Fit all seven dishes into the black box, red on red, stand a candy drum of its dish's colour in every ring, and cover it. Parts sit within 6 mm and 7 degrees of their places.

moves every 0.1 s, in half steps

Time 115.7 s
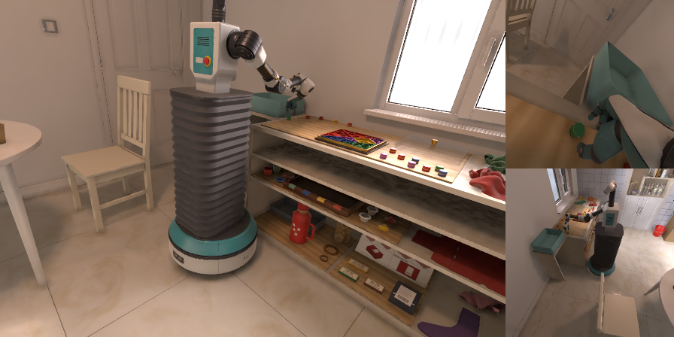C524 R574587708499600501443498582030t515516624i515578626m506543574r490540566l478539560e535534634

hold
R492496496i500498499
R487498493t500505500i500493499m500500499r500500499l501501499
R485508494t500504500i500497500m500501500r500500501l501500500
R490518498t500504500i500496500m500500499r500500499
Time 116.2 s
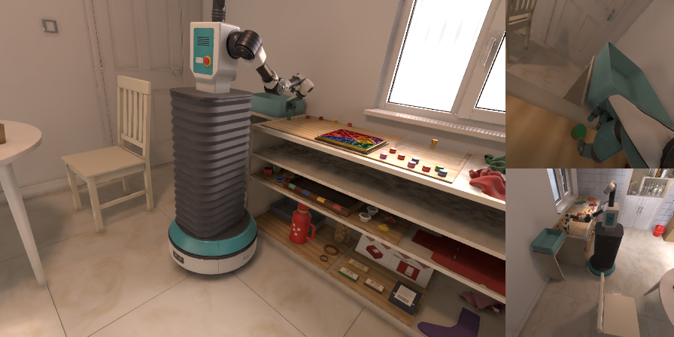C524 R572587708499600501443498582025t515518624i515574625m506543574r490540565l479539559e534536633

R496524498t500501500i500501500m500500501r500500501
R499522498
R500514500
R497508500
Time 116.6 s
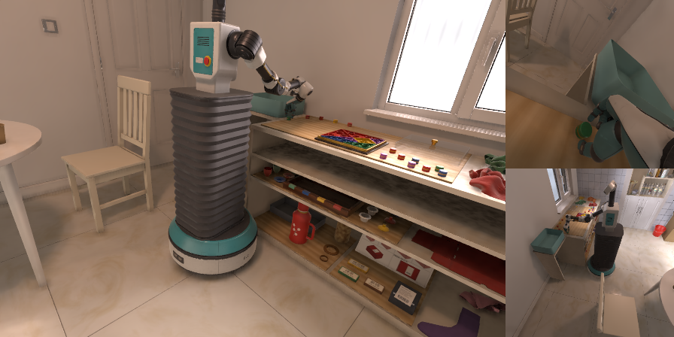C524 R572592708499600501443498582024t515520624i515574625m506543574r490540566l479539560e534536633

hold
hold
R497496500
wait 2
Rt500505500i500496500
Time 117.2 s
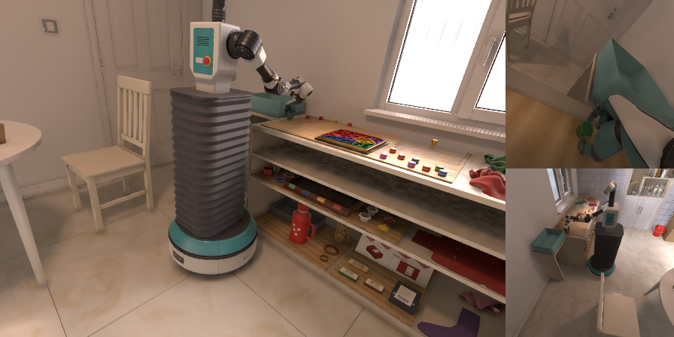C524 R572593708499600501443498582024t515520624i515574625m506543574r490540566l479539560e534536633

hold
Rt500505500i500496500
Rt500504500i500496500
Rt500504500i500496500
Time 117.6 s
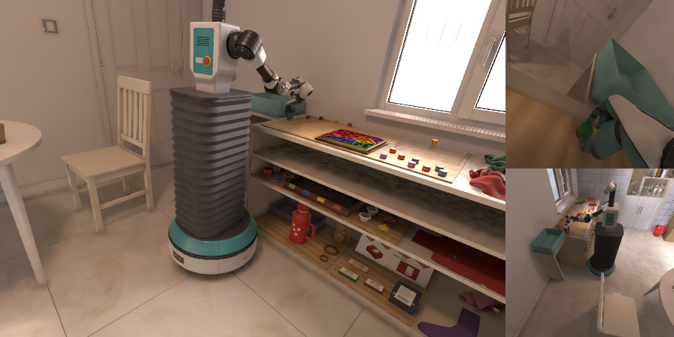C524 R572593708499600501443498582016t515525624i515570625m506543574r490540566l479539560e534536633

Rt500504500i500495500
Rt500502500i500498500
Rt500506498i501494498m500500498r500500498l500501498
R497486500t500507498i501493498m500500497r500500497l500500497
R497466500t500508498i501492498m500500497r500500497
